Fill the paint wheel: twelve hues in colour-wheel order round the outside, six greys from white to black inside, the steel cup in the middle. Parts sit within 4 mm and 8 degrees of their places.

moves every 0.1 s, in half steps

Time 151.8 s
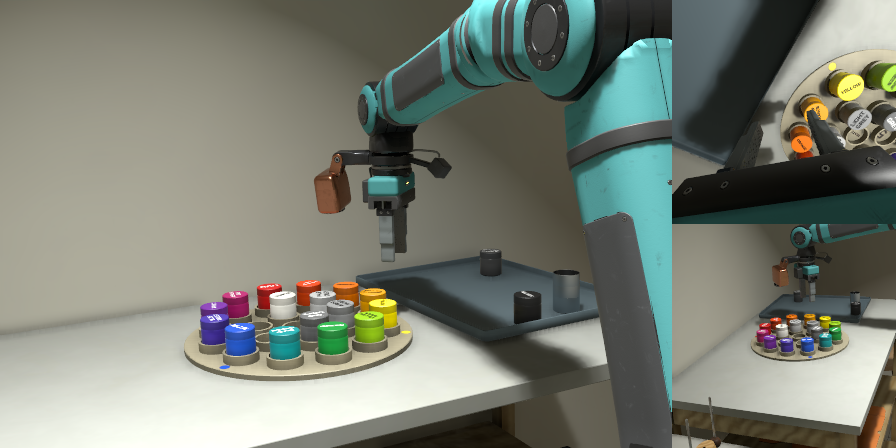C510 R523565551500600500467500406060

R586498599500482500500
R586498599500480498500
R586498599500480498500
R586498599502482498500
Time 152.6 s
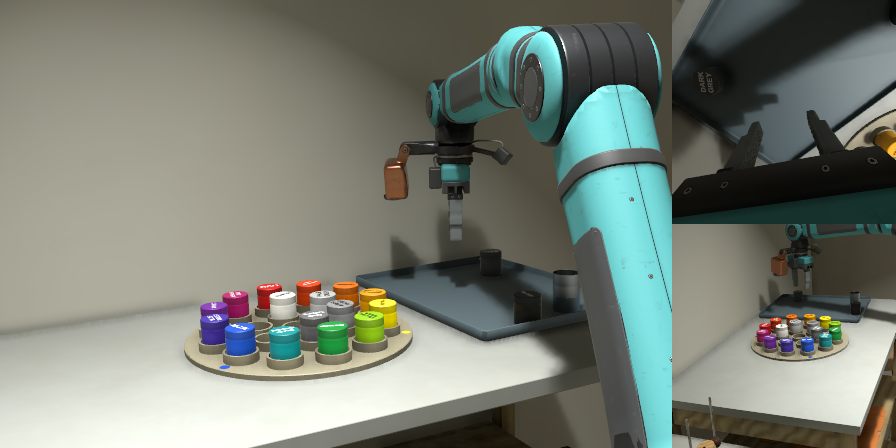C510 R553566586499600500489500401060

R582506597500486498500
R579516589502488498500
R571522580502490500500
R554522561502492500500
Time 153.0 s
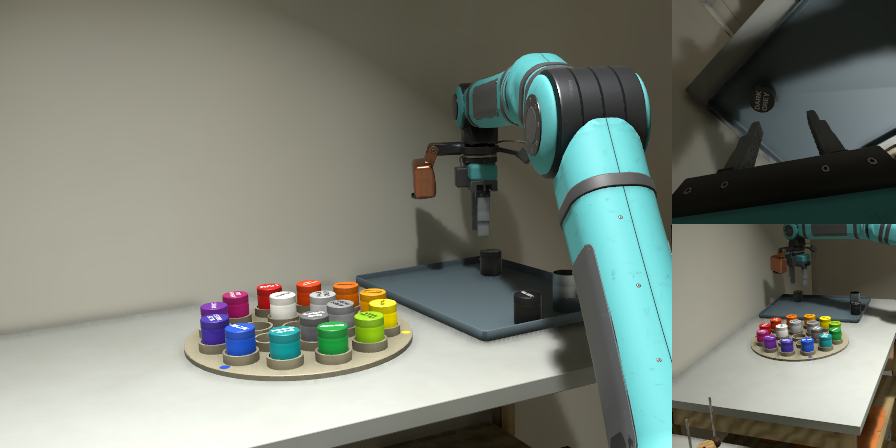C510 R567568603500600500497500400060

R536518542
R519508521
hold
hold
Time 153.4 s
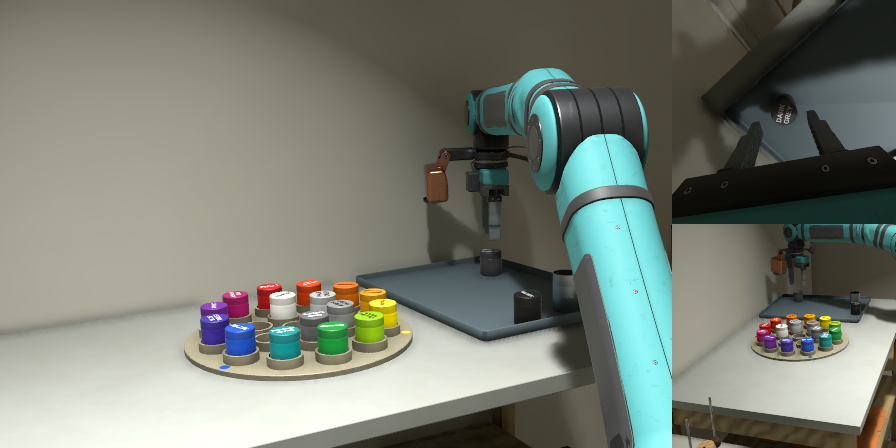C510 R572571608499600500499500400060

hold
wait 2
R496496496
hold
hold
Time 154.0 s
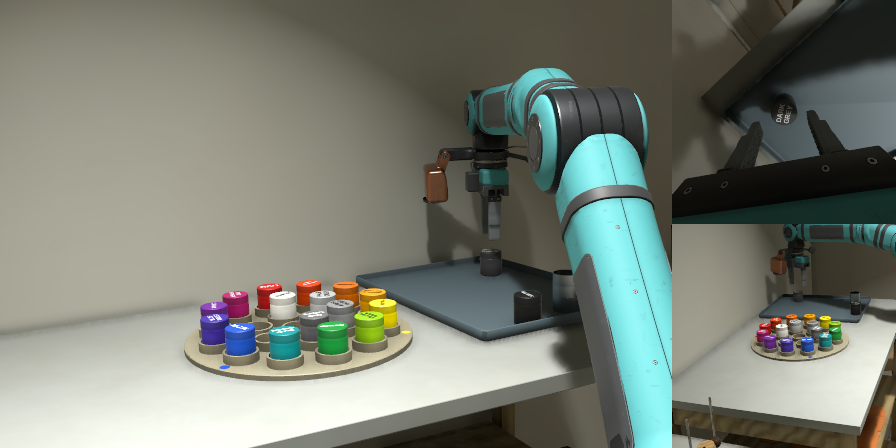C510 R571571608500600500499500400060

R498496498
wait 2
R498516498
R498534498
R500554498
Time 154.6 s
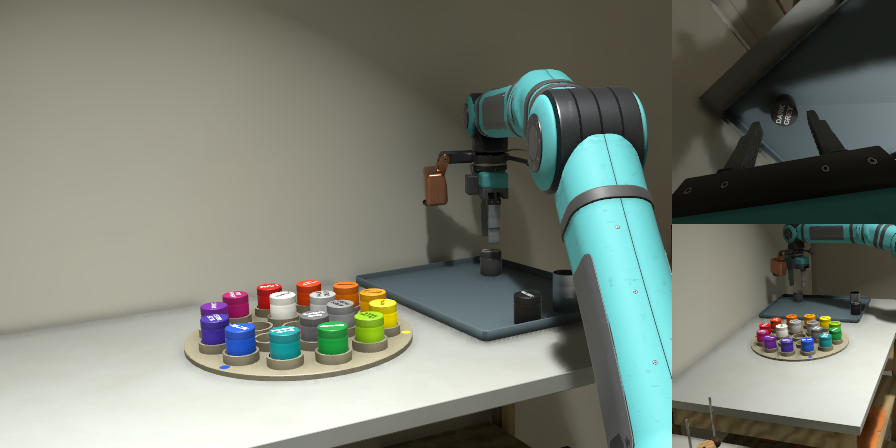C510 R571573608500600500499500400060

R500558496
R500548496
R498536496
R498520498
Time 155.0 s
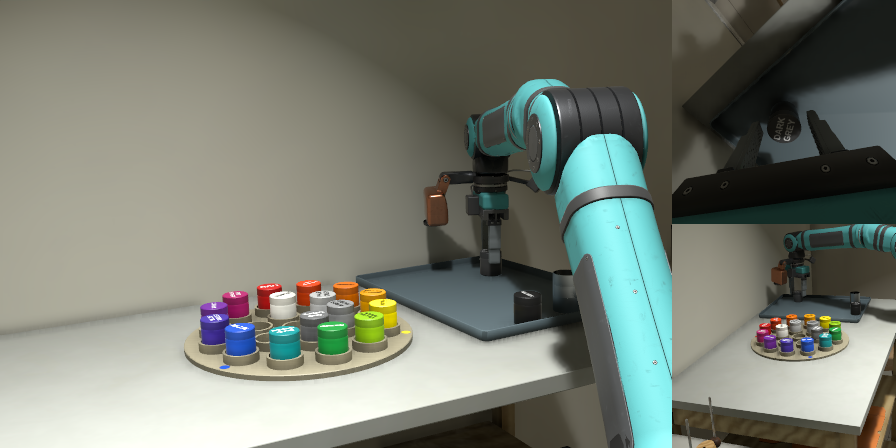C510 R571583608500600500499500400060

R498510498500500500476
hold
R500498498
R500498498
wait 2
R500484498500500500504
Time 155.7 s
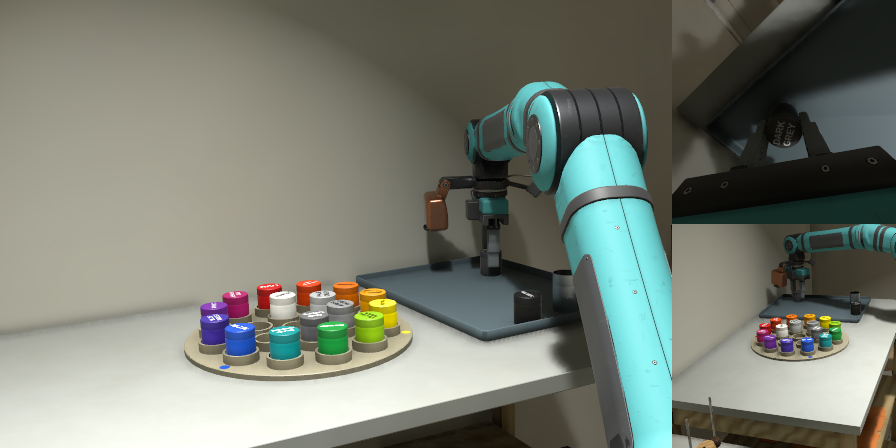C510 R571584608500600500499500400040

R498466496
R492432492
R483406481
R458406457
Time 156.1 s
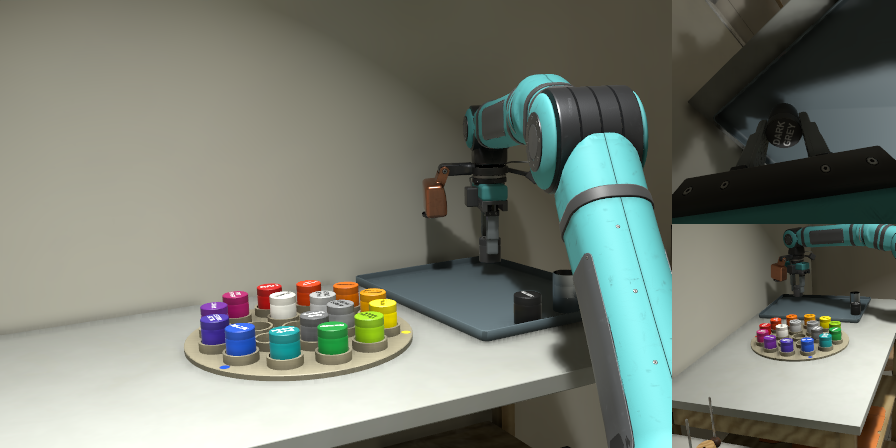C510 R570576607500600500499500400040

R432424432
R411454413
R402476404
R400490400
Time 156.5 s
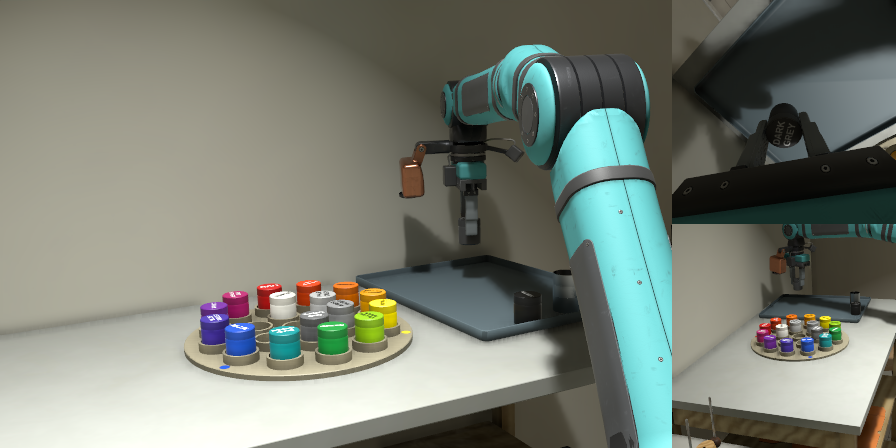C510 R557566595500600500499500400040

R400496400
R400496398
R398496400
R398496400
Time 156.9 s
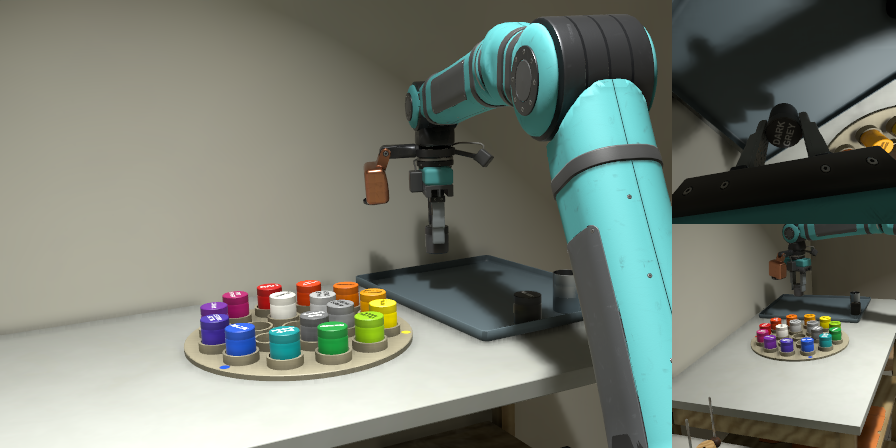C510 R540566578500600500499500400040

R398496400
R400496400
R398496400
R398496400
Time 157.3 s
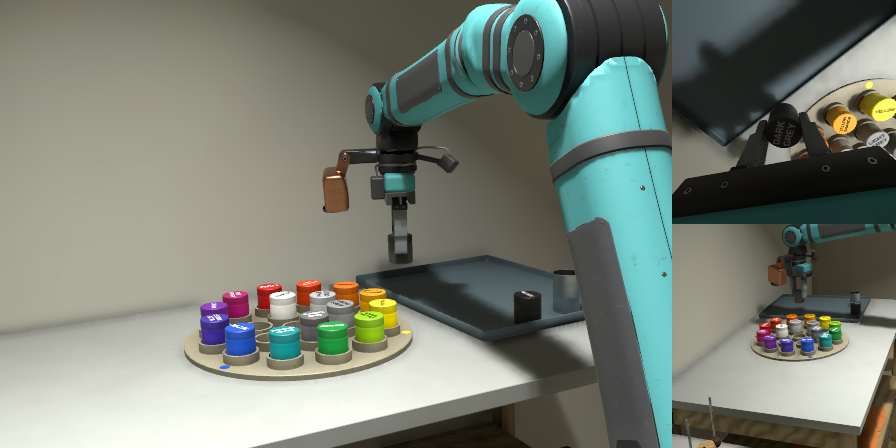C510 R522566561500600500499500400040

R398496398
R400498400
R400498400
R400496400
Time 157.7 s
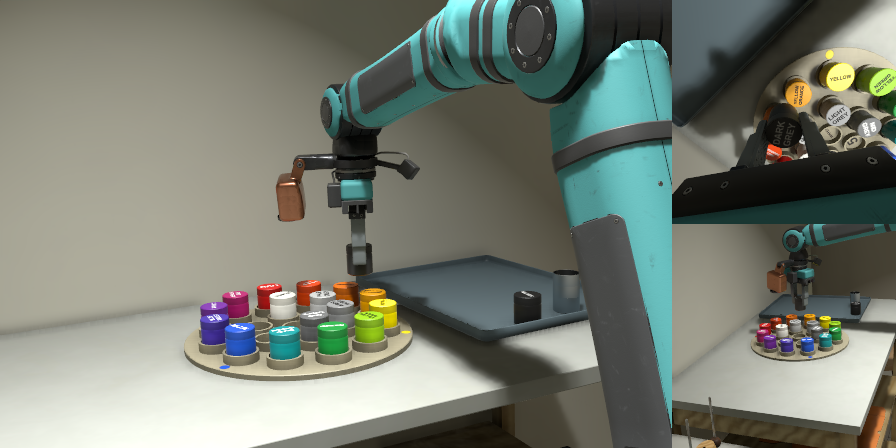C510 R505566544500600500499500400040

R400496400
R400498400
R402502402
R405506404
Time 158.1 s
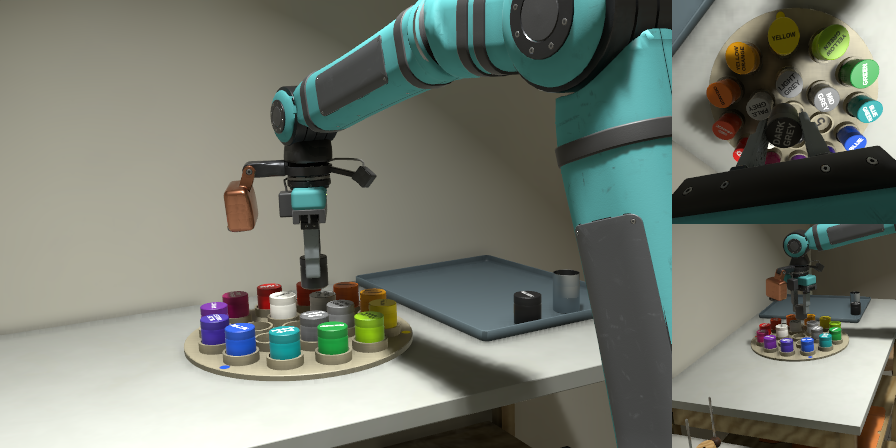C510 R487566526500600500499500400040

R413510413
R432512432
R453508453
R475504475
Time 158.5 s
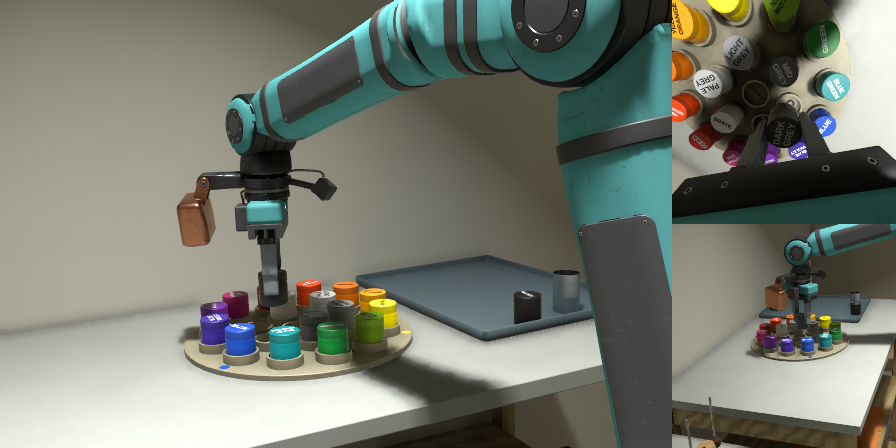C510 R474568514500600500499500400040

hold
hold
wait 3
R504498500
R506498500
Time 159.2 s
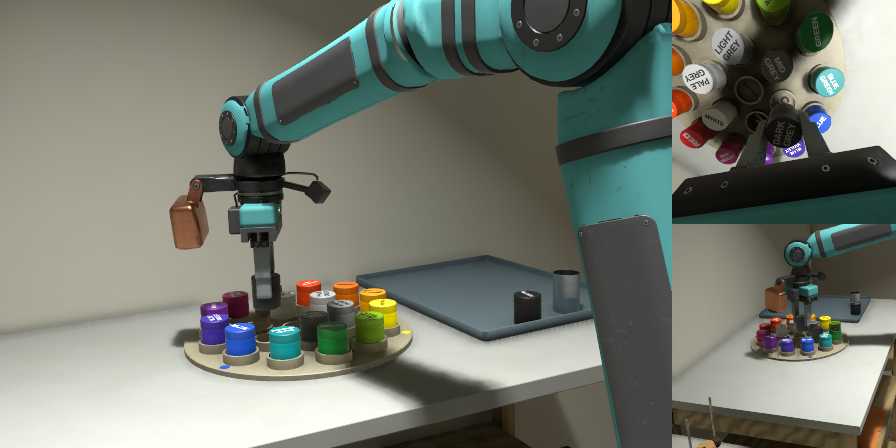C510 R473569513500600500499500400040

hold
hold
hold
R502514498
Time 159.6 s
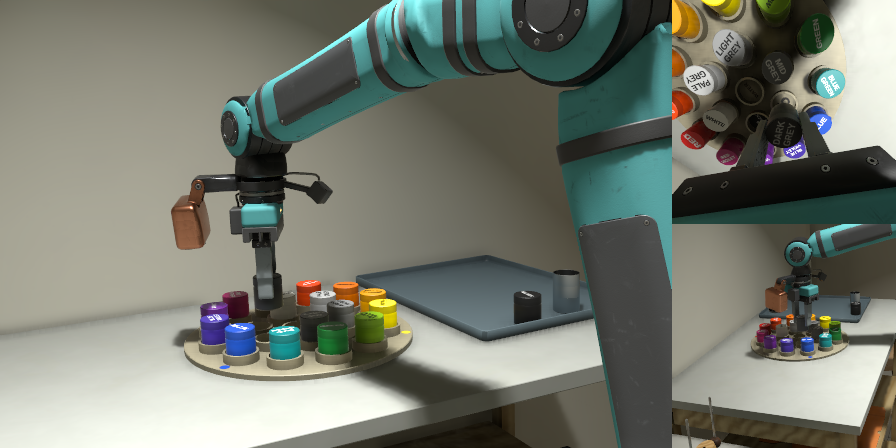C510 R473569513500600500499500400040

R502534498
R502552500
R502558500
R502552498
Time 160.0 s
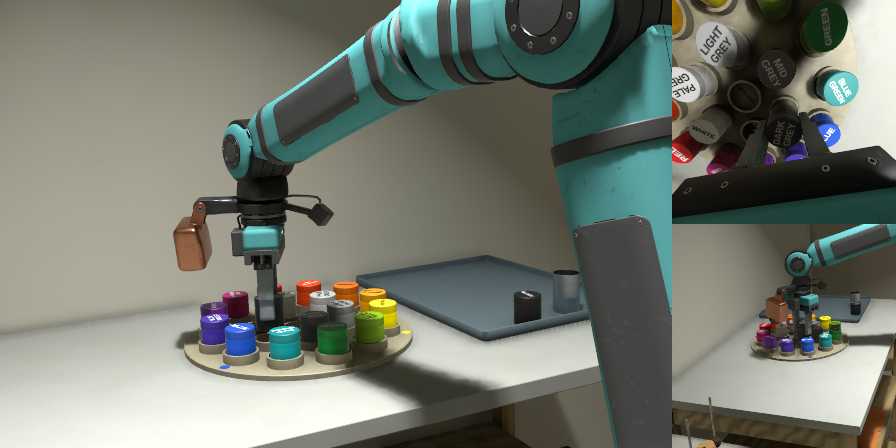C510 R473578513500600500499500400040

R502542498
R500528498
R500516500
R500506498
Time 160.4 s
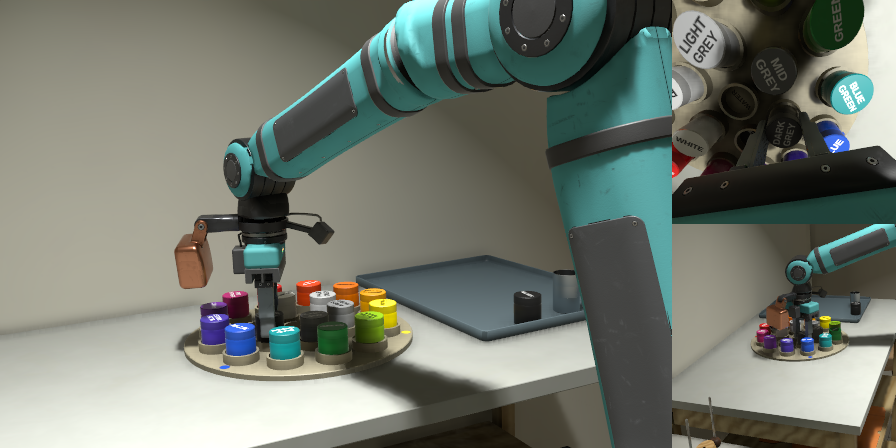C510 R473583513500600500499500400040

R502502498
hold
hold
R502498500500500500512
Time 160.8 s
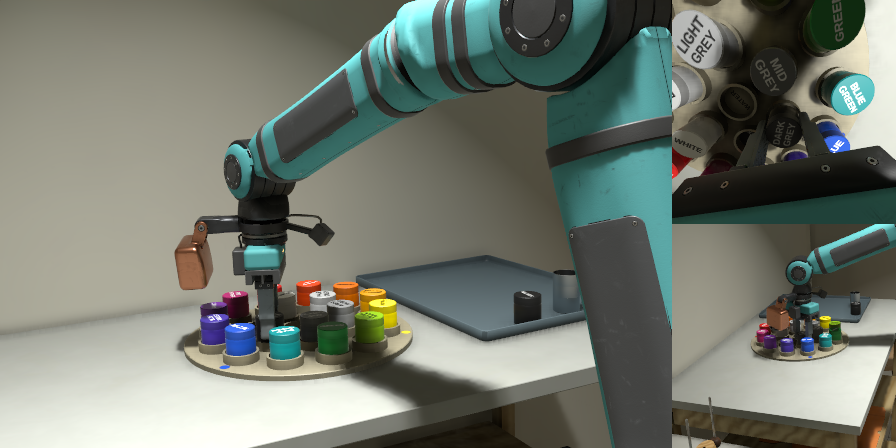C510 R473583513500600500499500400040

R502494500
R502484500
R504470498
R516444501
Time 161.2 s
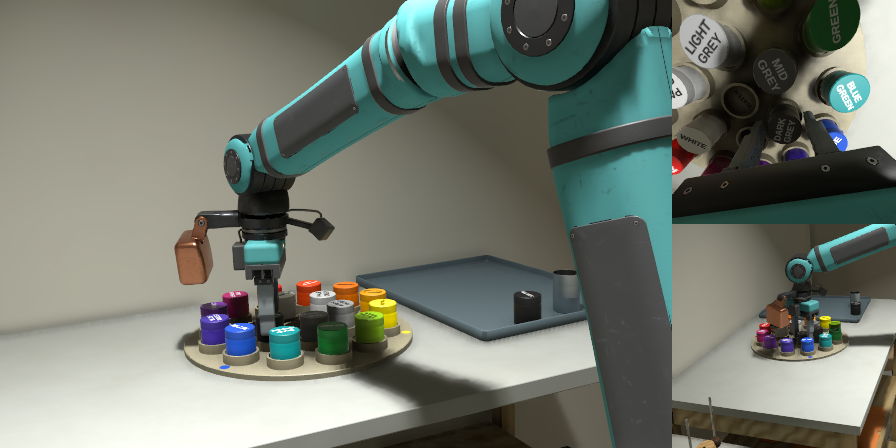C510 R473581513500600500499500400052

R536426504
R570430510
R601450514500500500508
R621474519
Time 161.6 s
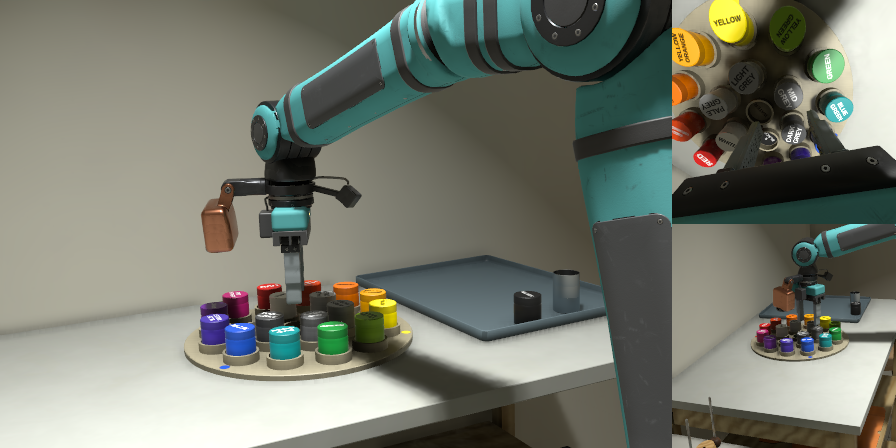C510 R486570515499600500499500400060

R631488520
R633494520
R633496520
R633498520
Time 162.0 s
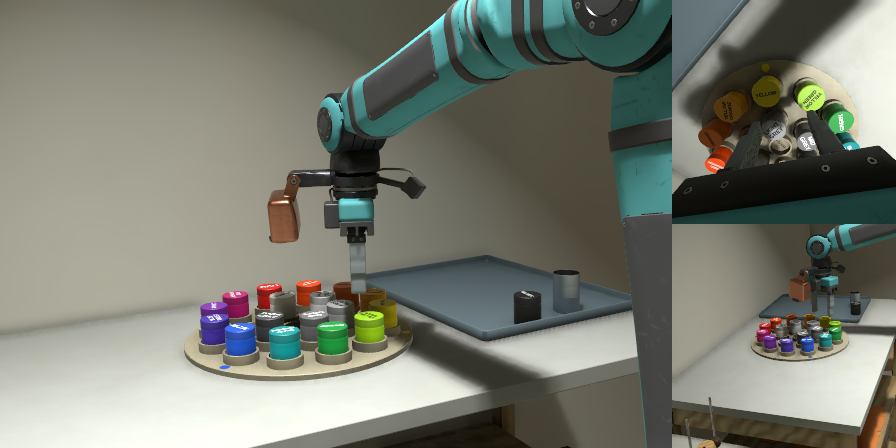C510 R508569519499600500499500400060

R633500520
R633498522
R633498520
R633498520
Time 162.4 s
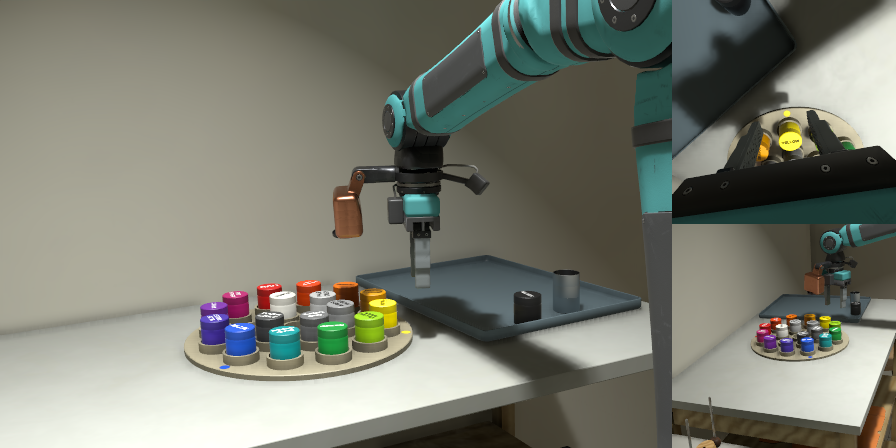C510 R531569522499600500499500400060

R633498520
R633498522
R631500522
R625502519
